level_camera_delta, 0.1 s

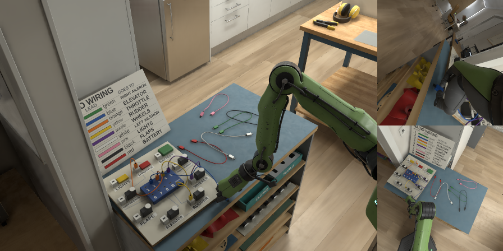R 84 1051 800, -26 91 33, -81 -2 -58, 3, tips 18 34 106, 18 58 108, 7 45 63, -10 42 57. Base. Camera 1941, -3 66 75, 100 4 0

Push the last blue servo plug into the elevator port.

R501505501500501500497t501503498i501496498m500499501r500500500 B500500500
